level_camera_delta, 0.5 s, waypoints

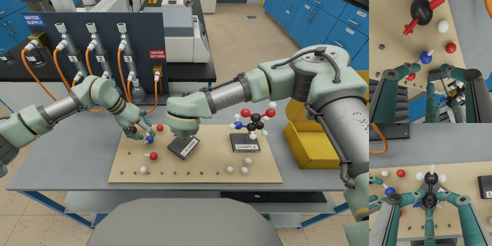R 3 490 405, 3 86 51, 83 26 -49, 28, tips 0 -21 145, 13 13 144, -24 11 146. L -146 533 425, 47 88 4, 9 -9 99, 48, tips 0 32 146, 28 -16 146, -27 -16 147. Base. Head 0 48. Camera 1385, 0 75 66, 100 0 0

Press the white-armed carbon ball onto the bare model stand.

R500511497500513500485t500532480i469474469m544481466 L486505504515543514501t500500500i500500500m500500500 B500500500
